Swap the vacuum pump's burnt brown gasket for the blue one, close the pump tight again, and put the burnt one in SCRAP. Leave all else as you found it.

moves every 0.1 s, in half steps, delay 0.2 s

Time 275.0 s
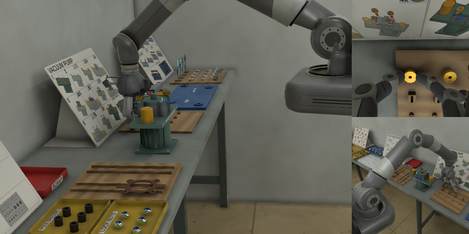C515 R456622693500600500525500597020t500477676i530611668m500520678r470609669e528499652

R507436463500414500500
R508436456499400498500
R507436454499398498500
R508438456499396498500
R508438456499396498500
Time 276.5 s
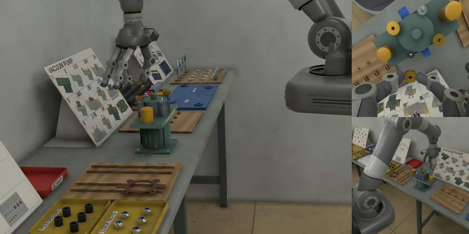C515 R465577658500600500436500423020t500477676i530608669m500520678r470608670e556471651

R541504447499396498500
R539506448499398498500
R539508448500398500500e523488506
R541508447500398500500
R539506452499406498500
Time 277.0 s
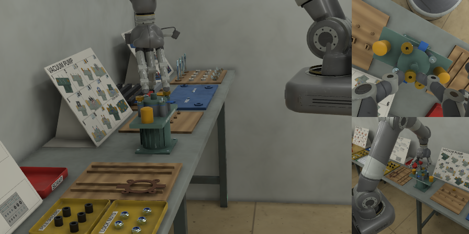C515 R476578643500600500531500405020t500477676i530608669m500520678r470608670e564466651

R531504458499418498500
R517504476500452500500
R505502493500486500500
hold
hold
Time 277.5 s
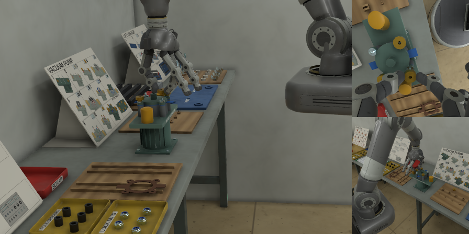C515 R484580633500600501585501447020t500477676i530608669m500520678r470608670e569463651

R501510502
R501518502
R501520502
R500516500500508500500
R500508500500544500500
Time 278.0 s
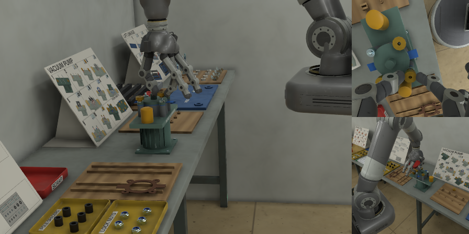C515 R484582634500600500584500446020t500477676i530608669m500520678r470608670e568464652

R500502500500582500500
R502500499500600500500
R502500499500602500500
R500500500500602500500
R500500500500602500500
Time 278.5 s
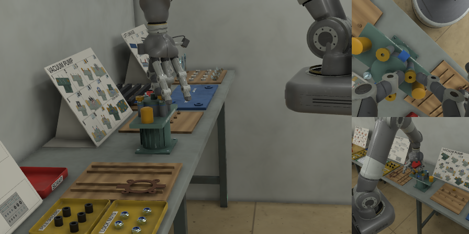C515 R484584633500600500536500407020t500477676i530608669m500520678r470608670e567463649

R502500499500602500500
R502500499500600500500
R500500500500602500500
R500500500500602500500
R500500500500602500500
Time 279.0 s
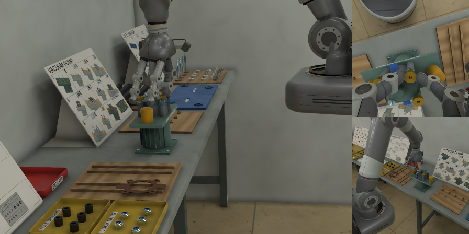C515 R484584633500600500441500419020t500477676i530608669m500521678r470608670e567462643

R500500500500600500500
R500500500500600500500
R500500500500602500500
R500500500500602500500
R500500500500600500500
